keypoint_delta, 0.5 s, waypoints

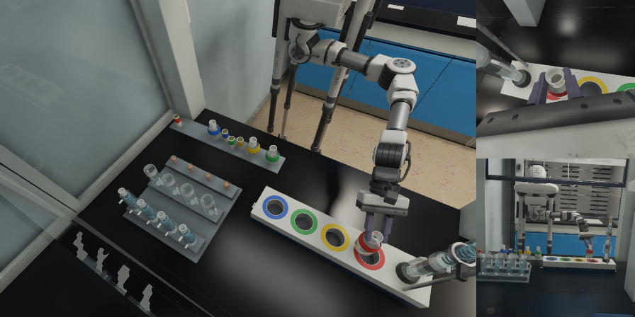R 345 669 195, -11 67 -74, -99 1 16, 29. Base. Camera 862, -4 82 57, 100 4 0

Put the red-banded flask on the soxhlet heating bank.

R524509484496499499507499496 B500500500
